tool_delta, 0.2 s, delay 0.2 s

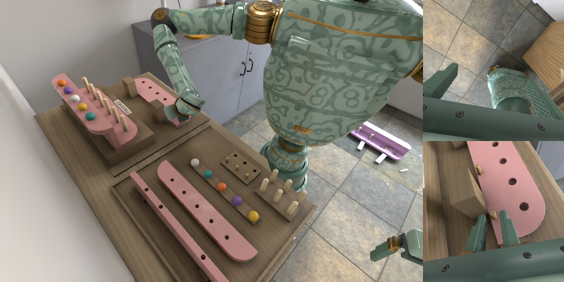R -130 573 667, -41 72 56, 81 0 59, 22. L 453 527 120, 0 100 0, -91 0 42, 110. Base. Camera 638, 3 74 68, 100 -5 0

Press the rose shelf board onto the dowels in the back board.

R515498462495494528524 L500500500 B500500500
